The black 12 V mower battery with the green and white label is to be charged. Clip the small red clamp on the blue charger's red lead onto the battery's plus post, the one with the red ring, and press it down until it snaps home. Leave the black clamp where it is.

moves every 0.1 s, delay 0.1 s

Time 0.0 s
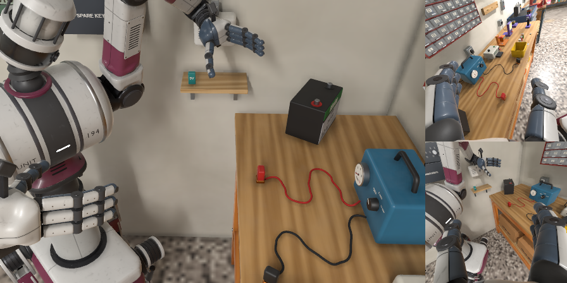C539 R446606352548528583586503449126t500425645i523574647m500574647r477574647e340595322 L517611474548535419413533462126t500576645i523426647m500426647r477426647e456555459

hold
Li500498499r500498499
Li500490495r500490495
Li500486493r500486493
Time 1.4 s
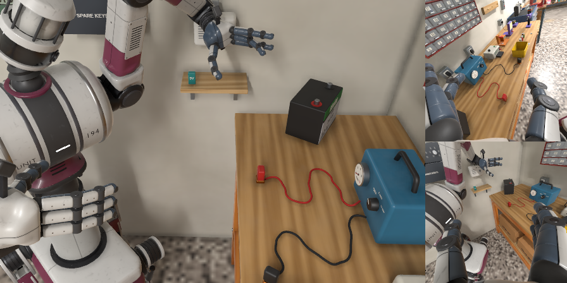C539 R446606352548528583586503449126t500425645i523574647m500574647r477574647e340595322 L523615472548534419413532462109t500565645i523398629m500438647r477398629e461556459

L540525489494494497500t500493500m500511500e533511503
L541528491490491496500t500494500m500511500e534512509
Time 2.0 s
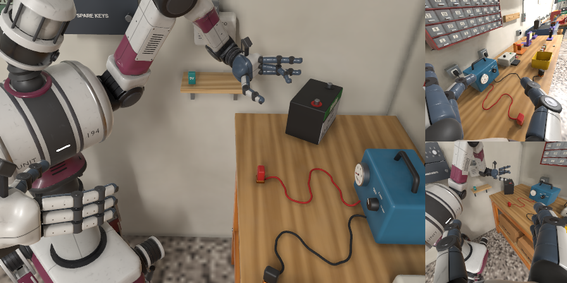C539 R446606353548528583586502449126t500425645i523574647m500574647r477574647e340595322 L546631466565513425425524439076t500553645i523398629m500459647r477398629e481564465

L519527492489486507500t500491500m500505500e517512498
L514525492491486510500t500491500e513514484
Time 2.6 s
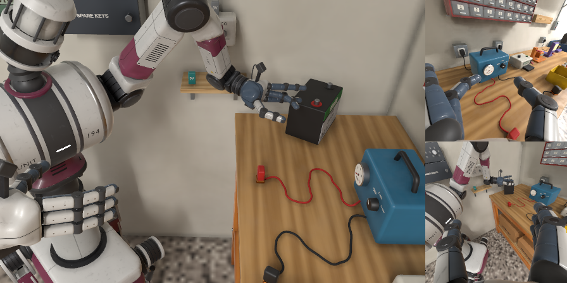C539 R446606352548528583586503449126t500425645i523574647m500574647r477574647e340595322 L554647462580521443443497418054t500541645i523398630m500470645r477398630e485569456

L499516494502490516500t500489499i500503502m500507499r500503502e481501467
L498515494503490516500t500499500i500498498m500489502r500498498e479506458
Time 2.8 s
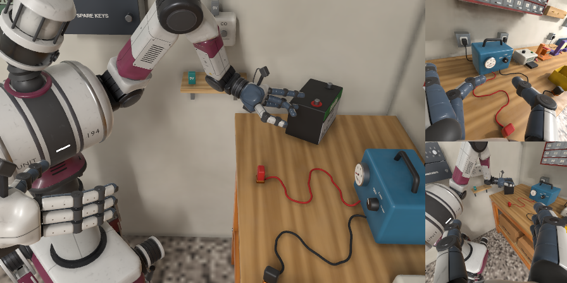C539 R446606353548528583586502449126t500425645i523574647m500574647r477574647e340595322 L554650461581531449450491414048t500538645i523400631m500472645r477400631e481569450

L497515493504491516500e478505463
L496514494505491516500t500503500
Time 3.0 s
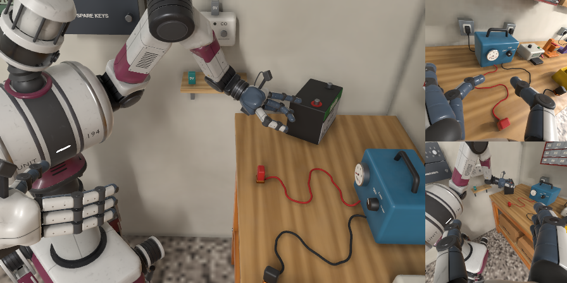C539 R446606352548528583586503449126t500425645i523574647m500574647r477574647e340595322 L554654459579542456457488411052t500536645i523398630m500467647r477398630e477570442

L495514495505491516500m500497500
L494514494506490516500
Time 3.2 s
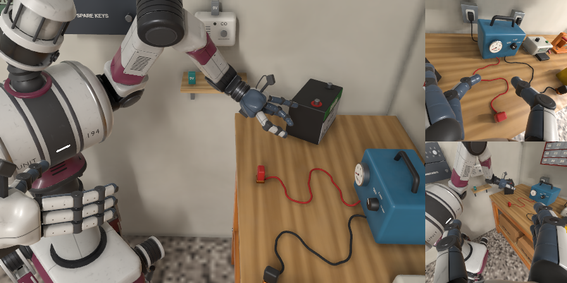C539 R445606353548528583586502449126t500425645i523574647m500574647r477574647e340595322 L552657459577552463465486408056t500538645i523398629m500464647r477398629e472570438

L494515493507491516500
L492515494507491515500
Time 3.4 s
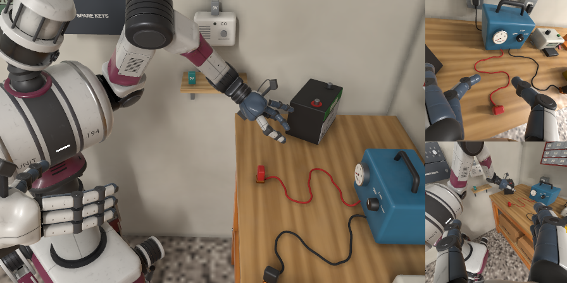C539 R446606352548528583586503449126t500425645i523574647m500574647r477574647e340595322 L551661457572563471473487405057t500538645i523398629m500464647r477398629e467570434

L491516494507491515500e483494498
L490517493507490515500e487491506
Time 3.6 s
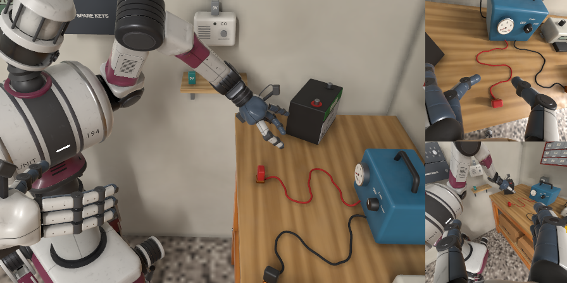C539 R446606352548528583586503449126t500425645i523574647m500574647r477574647e340595322 L549665456566572479481489402057t500538645i523398629m500464647r477398629e463569433

L488518493507490515500
L486520494508491514500
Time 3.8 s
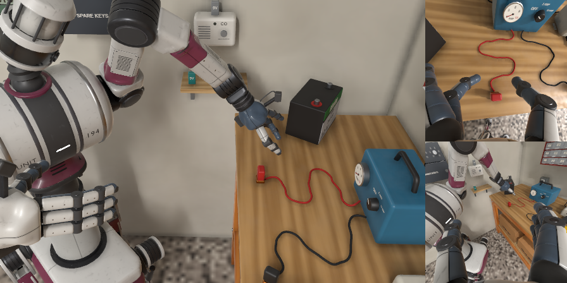C539 R446606352548528583586503449126t500425645i523574647m500574647r477574647e340595322 L546669455559580488490493401057t500538645i523398629m500464647r477398629e461567435

L485520494507493512500
L485519494505494509500
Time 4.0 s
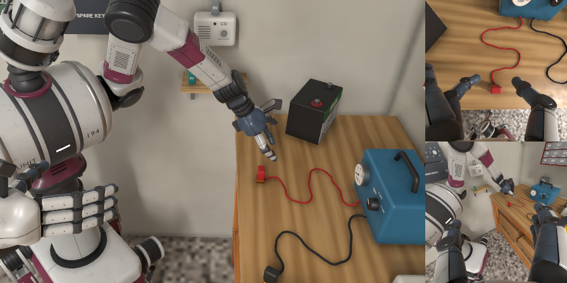C539 R446606352548528583586503449126t500425645i523574647m500574647r477574647e340595322 L543673454552585496495498400057t500538645i523398629m500464647r477398629e461566437

L486517496503496505500
L487515497
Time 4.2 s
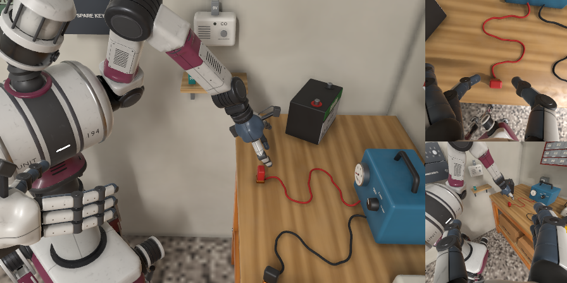C539 R446606353548528583586503449126t500425645i523574647m500574647r477574647e340595322 L540677453549587500499500400057t500538645i523398629m500464647r477398629e461566436

L491510498
L496505499
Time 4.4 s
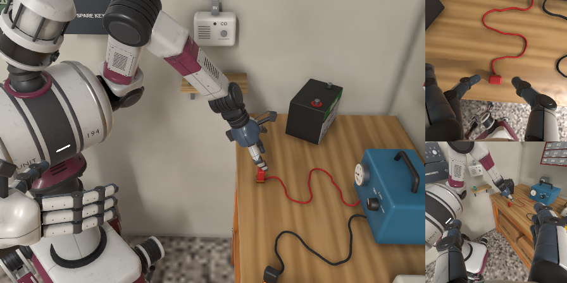C539 R446606352548528583586503449126t500425645i523574647m500574647r477574647e340595322 L538679452549587500499500400057t500538645i523398629m500464647r477398629e461568433

hold
hold
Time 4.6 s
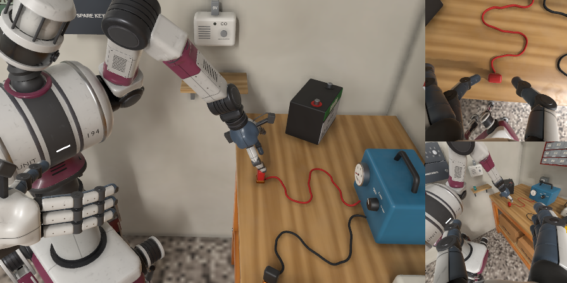C539 R446606353548528583586503449126t500425645i523574647m500574647r477574647e340595322 L537680452549587500499500400057t500538645i523398629m500464647r477398629e461568433

L500501500t500499500m500501500
L500508500500501500500t500495500m500505500
L500517500
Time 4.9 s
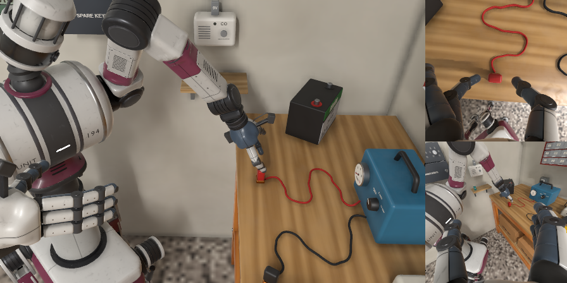C539 R446606352548528583586503449126t500425645i523574647m500574647r477574647e340595322 L537680452549587500499500400056t500538645i523398629m500464647r477398629e462570431

L501522500500501500500t500495500m500505500
L501523500500502500500t500495500m500505500e514522483
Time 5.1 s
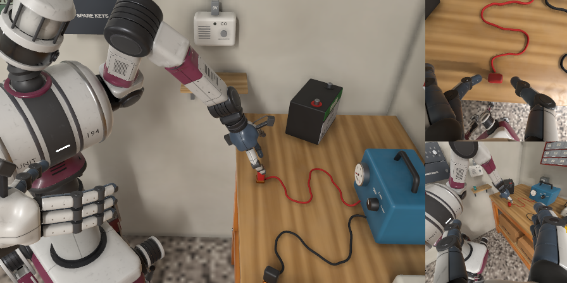C539 R446606352548528583586503449126t500425645i523574647m500574647r477574647e340595322 L537685452548587499498500400049t500535645i523398629m500468647r477398629e464575426

L500518500t500495500m500505500e512515491
L500512500t500495500m500505500e508508496
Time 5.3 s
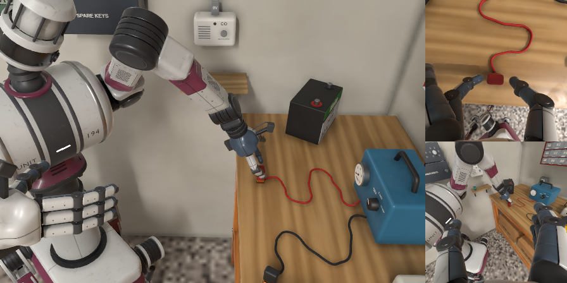C539 R446606352548528583586503449126t500425645i523574647m500574647r477574647e340595322 L538689452548588499497500400044t500532645i523398629m500470647r477398629e467578424

L500506500t500495500m500505500
Lt500495500m500505500
